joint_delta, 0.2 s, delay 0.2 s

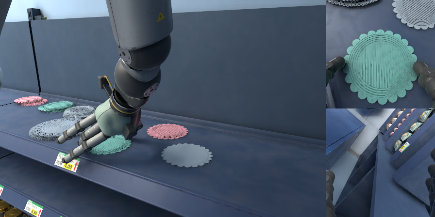R joints 159 -1 -115 85 -76 71 78, 409 35 1380, 0 0 -100, 0 100 0, 126, tips 0 -75 145, 23 74 147, 0 74 147, -23 74 147. L joints 154 -13 140 143 -15 14 -16, 252 547 1165, -22 63 -75, 94 34 1, 94, tips 0 55 145, 23 -103 129, 0 -57 146, -23 -103 129. Torso joints 798. Camera 239 -9 1406, 24 93 -29, 97 -26 -1

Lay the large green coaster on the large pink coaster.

R501496497496500503497500 L496505498498503500497476t500474499i500508507m500542496r500508507
